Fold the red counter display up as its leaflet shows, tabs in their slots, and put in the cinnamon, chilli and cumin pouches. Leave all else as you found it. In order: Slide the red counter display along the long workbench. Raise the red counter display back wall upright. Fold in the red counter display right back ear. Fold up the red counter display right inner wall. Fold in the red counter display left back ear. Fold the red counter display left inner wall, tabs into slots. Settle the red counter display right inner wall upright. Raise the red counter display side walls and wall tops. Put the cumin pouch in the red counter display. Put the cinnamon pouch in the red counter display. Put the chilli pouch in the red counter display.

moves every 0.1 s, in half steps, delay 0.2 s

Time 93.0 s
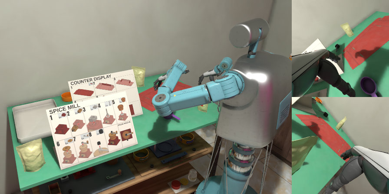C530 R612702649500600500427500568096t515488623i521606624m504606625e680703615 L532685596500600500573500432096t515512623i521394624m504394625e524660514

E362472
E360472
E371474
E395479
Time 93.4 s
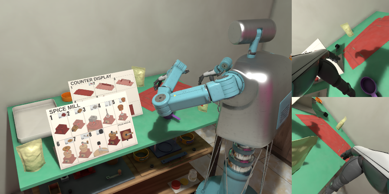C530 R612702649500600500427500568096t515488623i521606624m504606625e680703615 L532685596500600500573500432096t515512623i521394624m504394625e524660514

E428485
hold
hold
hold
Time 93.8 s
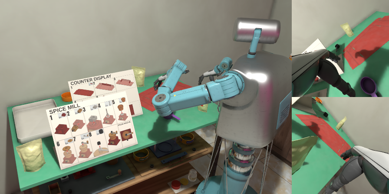C530 R613702649500600500427500568096t515488623i521606624m504606625e680703615 L532685596500600500573500432096t515512623i521394624m504394625e524660514

hold
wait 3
E507501
E526501
E554502
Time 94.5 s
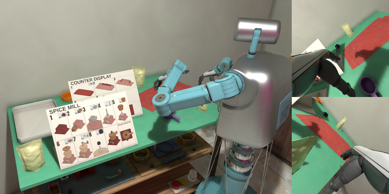C530 R612702649500600500427500568096t515488623i521606624m504606625e680703615 L532685596500600500573500432096t515512623i521394624m504394625e524660514

E586502
E615503
E638503
E652504
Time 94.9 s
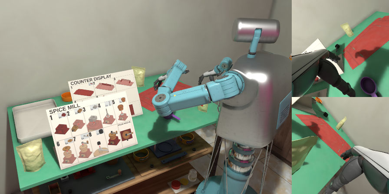C530 R613702649500600500427500568096t515488623i521606624m504606625e680703615 L532685596500600500573500432096t515512623i521394624m504394625e524660514

E657504
E652504
E637503
E614502
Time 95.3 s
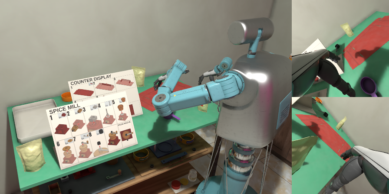C530 R612702649500600500427500568096t515488623i521606624m504606625e680703615 L532685596500600500573500432096t515512623i521394624m504394625e524660514

E583502
E549501
hold
hold
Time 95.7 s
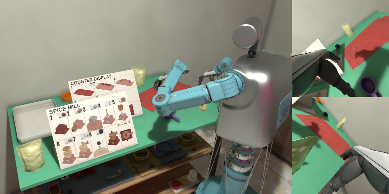C530 R612702649500600500427500568096t515488623i521606624m504606625e680703615 L532685596500600500573500432096t515512623i521394624m504394625e524660514

hold
hold
hold
hold
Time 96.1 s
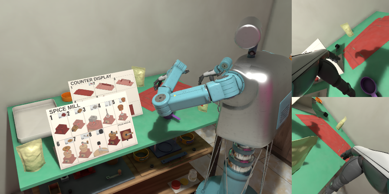C530 R613702649500600500427500568096t515488623i521606624m504606625e680703615 L532685596500600500573500432096t515512623i521394624m504394625e524660514

R462480503502486504500t500502501i500498501m500497500 L460492487493508494500t500498501i500502501m500503500
R422458505504472509500t500508501i500492501m500492500 L419484474486516487500t500492501i500508501m500508500
R400446506505464511500t500511501i500489501m500488500 L395480468482518484500t500489501i500511501m500512500
R401446503505464511500t500512501i500487500m500488500e435470556 L397482468482520484500t500488500i500513500m500512500
R406446499504464514500t500512500i500489500m500488500e444462558 L400480469483520486500t500488500i500511500m500512500
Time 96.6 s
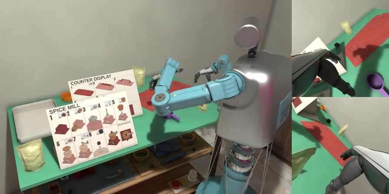C530 R602697650496600501419496559093t515493624i521600626m504601625e673702620 L522684593506600493568491427093t515507624i521400626m504399625e523657510

R407448490504464514500t500512500i500489500m500488500 L407482470484518487500t500488500i500512500m500512500
R408448478504462514500t500511500i500488500m500488500e446462541 L439488480490510491500t500492500i500505500m500508500
R411446469504462514500t500512500i500488500m500488500e447458540 Lt500491500i500505500m500502500
R416446460504464514500t500511500i500488500m500488500e453454537 Lt500499500i500501500m500502500
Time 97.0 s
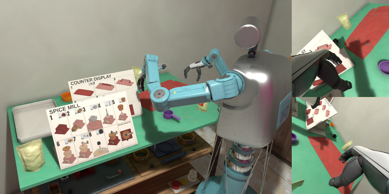C530 R582686649488599502407488535064t515507624i521586626m504586625e660695630 L503680586514597480556475421064t515493624i521415626m504414625e521650508

R417446453504464514500t500510500i500495500m500493500e452454529 Lt500497500i500502500
R417448448504464514500t500503500i500495500m500495500e452452529 Lt500486499i500510499m500507499
R424452450504466514500t500503500i500497500m500497500e459448532 Lt500499500i500502500m500502500
R452470468502480510500m500499500e477464523 Lt500494500i500504500m500503500
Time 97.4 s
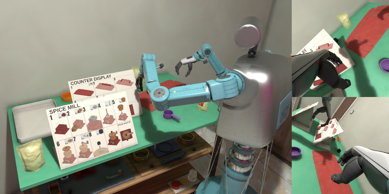C530 R564675640479598501403479510040t515519625i521574626m504574625e649685638 L502679586515597479555474421057t515488624i521417625m504417625e521649509

R482488488500492504500t501512498i500492499m500496499 Lt500506500i500497500m500500501
R498500496t500502500i500498500m500499500
Ri500501500
hold
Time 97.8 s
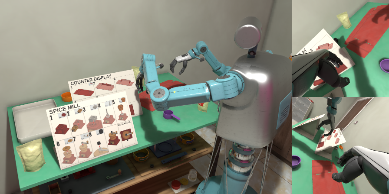C530 R555670635475597499403474497029t516525624i521568625m504571625e643678643 L502679586515597479555475421048t515484624i521421625m504420625e520649509

Le498488494
Le493470490
Le492456486
Le492454486
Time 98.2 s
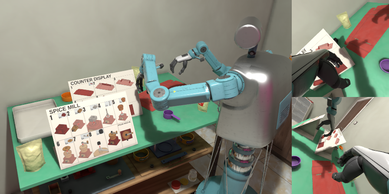C530 R555670635474597499403474497033t515523625i521571625m504571625e643678642 L502680586515597479555474421052t515487624i521420625m504420626e520648508

Le493454488
L500500500500502500500e495456489
Le497454493
L500500500e498454496
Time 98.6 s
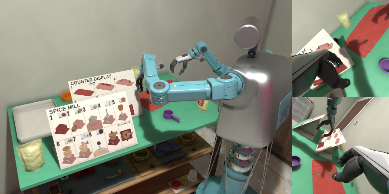C530 R555670635474597499403474497033t515523625i521571625m504571625e643678643 L502680586514597479555474421052t515487624i521420625m504420626e519639506

Le499454498
Le501458497
hold
hold
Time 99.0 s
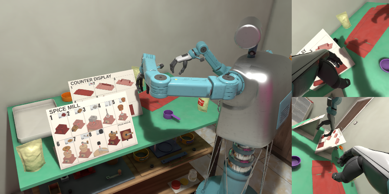C530 R555670635474597499403474497033t515523625i521571625m504571625e643678642 L502680586514597479555474420052t515487624i521420625m504420626e518630504

hold
hold
B500499500
B497495502
B493487505
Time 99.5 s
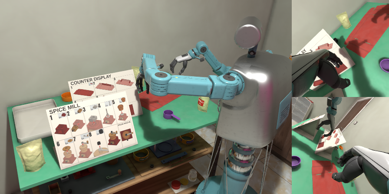C530 R555670635474597499403474497033t515523625i521571625m504571625e643678642 L502680586514597479555474420052t515487624i521420625m504420626e518627504

B489479508
B486471510
B482464512
B479457515
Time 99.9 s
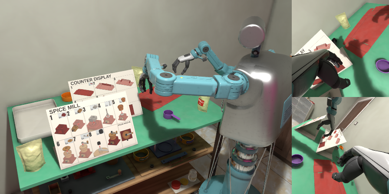C530 R560670636474597499404474495033t515523625i521571625m504571625e647678644 L508680586515597479556474421052t515487624i521420625m504420626e524627504

B476452518
B474447519
B472443520
B471440521
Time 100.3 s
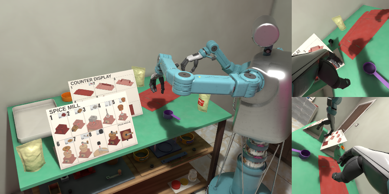C530 R576670639474597497404474491033t515523625i521571625m504571625e661678651 L526680587516597480560474424052t515487624i521420625m504420626e544627506

B470439522
B470438523
B470438522
B470440522
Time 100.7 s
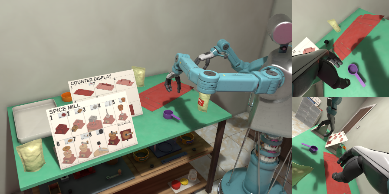C530 R597670645474597496405474484033t515523625i521571625m504571625e681678662 L550680589517597481565475428052t515487624i521420625m504420626e573627510

B471442521
B473446519
B476450518
B478456516
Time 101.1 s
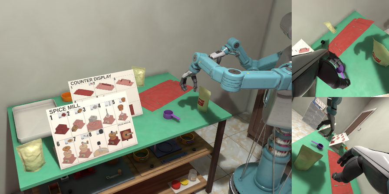C530 R617670652475597494406474478033t515523625i521571625m504571625e700678675 L574679593518597482569475432052t515487624i521420625m504420626e603627516

B481462514
B484469511
B488476509
B492484506
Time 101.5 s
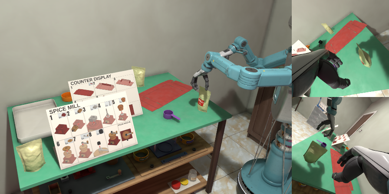C530 R631669658475597493407474474033t515523625i521571625m504571625e713678685 L591679597519597483572475436052t515487624i521420625m504420626e625627521

B496492503
hold
hold
hold
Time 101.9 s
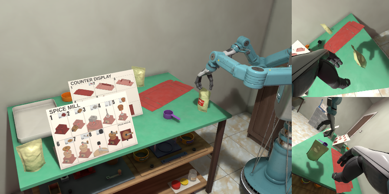C530 R636670660475597492407474472033t515523625i521571625m504571625e719678689 L596679599519597483573475437052t515487624i521420625m504420626e633627524

hold
hold
B502499500
B509497499
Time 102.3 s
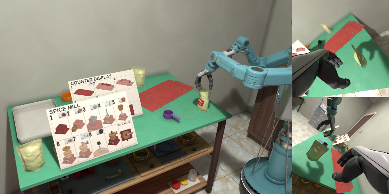C530 R635670660475597492407474472033t515523625i521571625m504571625e718678689 L596680598519597483573474437052t515487624i521420625m504420626e633627524

B518493498
B528489498
B536485497
B543482497
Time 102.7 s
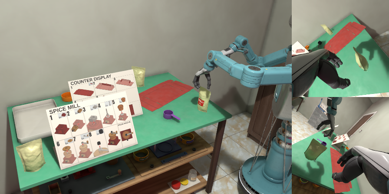C530 R632669664475597493407474473033t515523625i521571625m504571625e716678692 L592679603519597483573475437052t515487624i521420625m504420626e630627527

B549480496
B555478495
B559477495
B562476495
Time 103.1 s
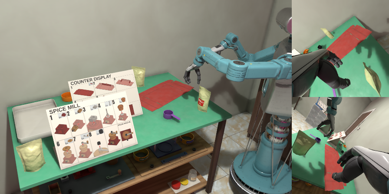C530 R619669682475597493407474474033t515523625i521571625m504571625e705678708 L579679621519597483572475436052t515487624i521420625m504420626e617627543

B563475495
B563474495
B561475495
B559476495
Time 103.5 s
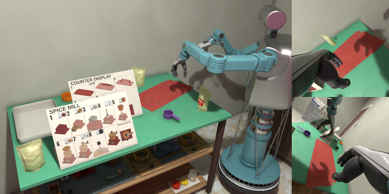C530 R602670706475597493407474475033t515523625i521571625m504571625e688678731 L561680646519597483571474435052t515487624i521420625m504420626e598627568

B556478495
B551480495
B544482496
B537485497
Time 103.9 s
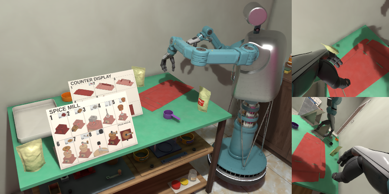C530 R586670730475597493406474477033t515523625i521571625m504571625e673678753 L544680671518597482570474434052t515487624i521420625m504420626e580627592

B529488498
B521492498
B512495499
hold
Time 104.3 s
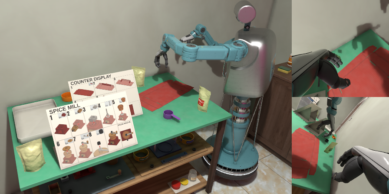C530 R577670744475597494406474477033t515523625i521571625m504571625e663678768 L535680685518597482570474433052t515487624i521420625m504420626e568627607

hold
hold
hold
hold
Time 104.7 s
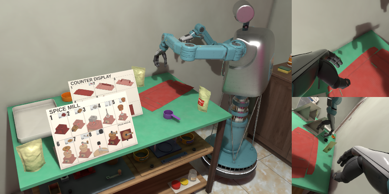C530 R576669745475597494406474478033t515523625i521571625m504571625e661678771 L534679687518597482570475433052t515487624i521420625m504420626e566627610

hold
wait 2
R500498500e494502501 L500498500e500504500
Re489508504 Le498508498
Re483512506 L500498500e496514499
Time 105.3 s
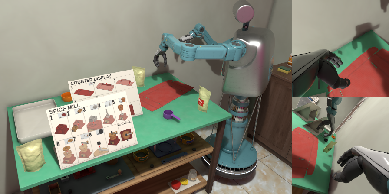C530 R576670746475597494406474478033t515523625i521571625m504571625e661678771 L534680687518597482570474433052t515487624i521420625m504420626e566627610

Re479516508 Le494518499
R500496500e475518509 Le494522499
Re471518510 Le492526500
R500498500e469520510 Le492526500
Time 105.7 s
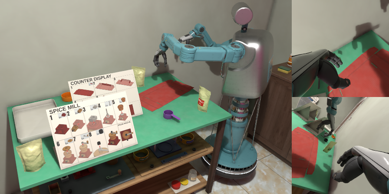C530 R576670746475597494406474478033t515523625i521571625m504571625e658680772 L534679687518597482570475433052t515487624i521420625m504420626e566629610

Re469520510 Le492526500
R500500500e471518508 Le492526502
Re475514507 L500500500e492524502
Re479512506 Le492520502
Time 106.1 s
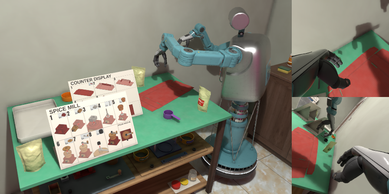C530 R576669746475597494406474478033t515523625i521571625m504571625e652684774 L534679687518597482570475433052t515487624i521420625m504420626e564635610

R500502500e483510506 L500502500e494516501
Re490508502 Le496510501
hold
hold
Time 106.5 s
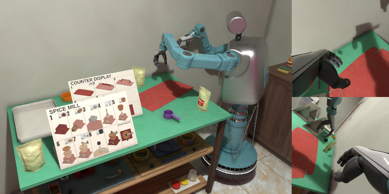C530 R576670746475597494406474478033t515523625i521571625m504571625e647687775 L534679687518597482570475433052t515487624i521420625m504420626e562639610

hold
hold
R488530472506488491500t500497500i500503500m500503500e498486511 L493516495t500496500i500503500m500504499
R476558442513476481500t500491500i500509500m500509500e491470518 L488530490t500494500i500505500m500506499
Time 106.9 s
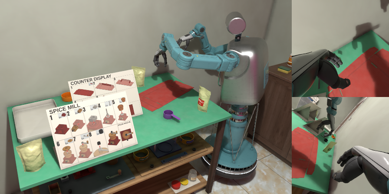C530 R576669746475597494406474478033t515523625i521571625m504571625e647687775 L534679687518597482570475433052t515487624i521420625m504420626e562640610

R469574427513472475500t500491500i500509500m500509500e484458513 L483538487
R469574427513472475500e476456501 L481538487t500495500i500505500m500505500
R471574428514472477500e467468478 L483536487i500504500m500504500
R471576428514472477500 L485538487t500497500i500504500
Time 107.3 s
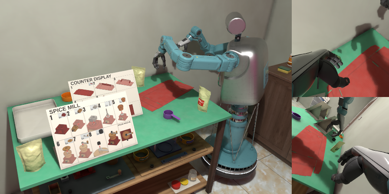C530 R573679736486599498408487464046t515516625i521578625m504578625e645682777 L532684685518597482570474433043t515482624i521424625m504425625e562642609

R471574426512472477500 L483536487t500501500i500499500m500499500
R471574426512472477500 L483536487t500493499i500504500m500502500
R473574426514470477500e454470434 L483536489t500499500i500501500m500501500
R473574428514472477500e454452436 L484536489t500494500i500504500
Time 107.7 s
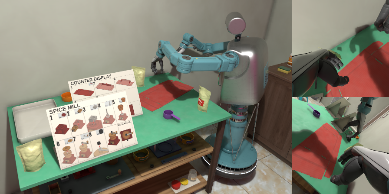C530 R567695722504600507416507446052t515514625i521580625m504580625e637677769 L528692683518597482570474433037t515479624i521428625m504428625e562645607

R476574442511478483500e464458442 L483536487t501485497i500510498m500506499
R481576457508486488500e477476447 L485536487t500498500i500502500m500501500
R487574476503492495500e489492467 L485536489t499504501i500497501m500499501
R492570489e497500486 L484536489i500494501m500497501
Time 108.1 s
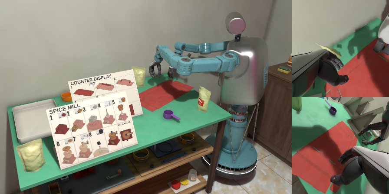C530 R562710708517597518431525432052t515514625i521580625m504580625e628670755 L525699680518597482570474433027t516473624i521432625m504430625e563648606

R498560498e500504498 L483536489
R500546500e500504500 L485534489500498498500t500502500
R500526500e500502500 L490522492
L495508497500500500500
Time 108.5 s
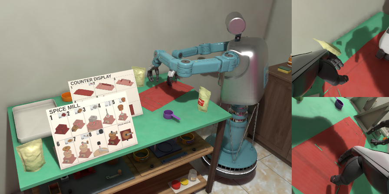C530 R561725704519596520434528430052t515514625i521580625m504580625e626669750 L521707678518597482570474433032t515476625i521430625m504429625e563651606

Ri500505501
Ri500506501m500503501
Ri500507501m500504501
R506514509i500508501
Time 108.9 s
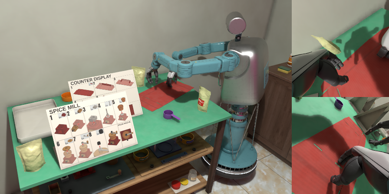C530 R560726704517597518433525430049t515514625i521576625m504578625e626669751 L520709677519597482570474433033t515477624i521429625m504429625e563652606

R511510514i501509501m500505501
R516508519
R521510522i501507501
R527510531i500503501 L505502513498500498500
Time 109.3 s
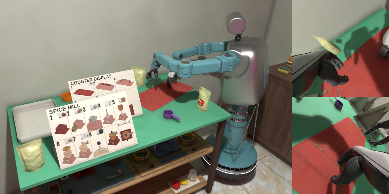C530 R561725705517597518433525430053t515514625i521581625m504582625e627669752 L520709677519597482570474433033t515477624i521429625m504429625e563652606

R537512541i500498501m500498500 L513504534495500495500
R545514550i500493501 L519506553493500493500
R550514553i500490501 L522508557492500491500
R549512551i500490500 L522506557492500491500
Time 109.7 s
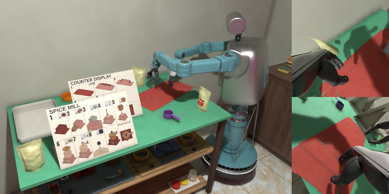C530 R566725710517597518433525430058t515513625i521590626m504582626e630669760 L522710681521596480569471434033t515477624i521429625m504429625e562652608

R547510552i500490500 L521506555492500491500
R547510552i500492499e533498551 L522506557492500491500e492494561
R547508550i500493499 L523508554493500493500
R547508550i500494499m500501500 L521506555493500493500
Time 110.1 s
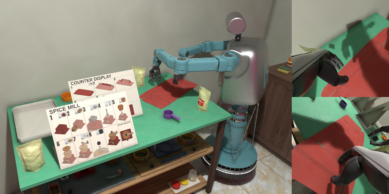C530 R575725720517597519433525430053t515513625i521582626m504580625e637671773 L527711692527593475567463436033t515477624i521429625m504429625e559653621

R546506548m500502500 L521508555493500493500
R546506548m500503501 L521512555493500493500
R546506548m500504501 L521516555494500493500
R544506548i499498500m500505501 L521518553494500493500
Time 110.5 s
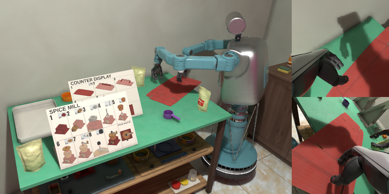C530 R584726729517597519433526430050t515513625i521578625m504578625e645671783 L532713704532590469565456438033t515477624i521429625m504429625e559652634

R545504550 L521520553495500495500
R534496538m500505501 L515528542495500497500
R518484517i500502500m500501500 L508538521
R502484502i500503500 L501536504
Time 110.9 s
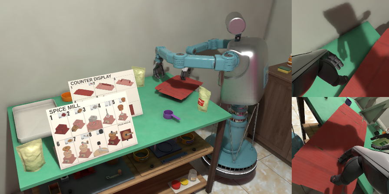C530 R593726739518596520433527430051t515514625i521577625m504582625e654671791 L536716714536587466563450440033t515477624i521429625m504429625e561655647

Rm500499500 L498520498
Rm500498500
hold
hold
